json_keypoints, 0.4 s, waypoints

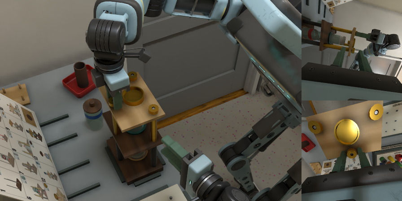R 591 -105 299, 0 0 -100, -2 100 0, 33. L 527 69 272, 24 -97 0, -1 -1 100, 36. Camera 793 544 1066, -28 -59 -75, -90 43 -1
{"right": {"points": [590.7, -105.2, 418.8, 591.2, -131.7, 298.8, 590.1, -78.3, 298.9]}, "left": {"points": [498.8, 185.1, 272.1, 527.1, 68.4, 299.6, 527.7, 68.7, 243.8]}}

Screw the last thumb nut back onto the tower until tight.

{"right": {"points": [591.7, -105.3, 415.2, 601.6, -122.1, 295.2, 581.4, -88.3, 295.3]}, "left": {"points": [499.3, 184.8, 273.2, 528.0, 68.0, 300.1, 528.1, 68.5, 244.3]}}
